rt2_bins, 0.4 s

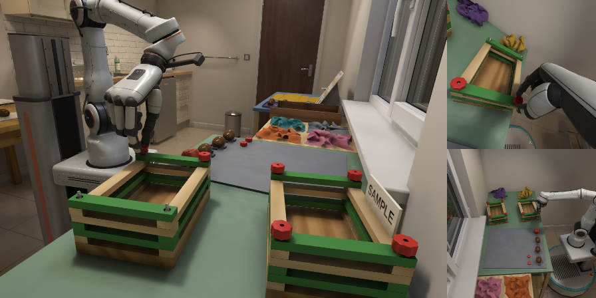R 369 -311 131, 0 -1 -100, -26 -97 0, 6, tips 12 48 177, 29 87 178, 9 63 99, -14 59 88, -31 58 79. Base. Camera 689 -908 347, -18 93 -32, 98 20 4

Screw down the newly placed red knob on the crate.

0 128 128 128 128 128 128 255 128 118 130 123 137 130 128 128 128 128 128 128 128 128 128 128 128 128
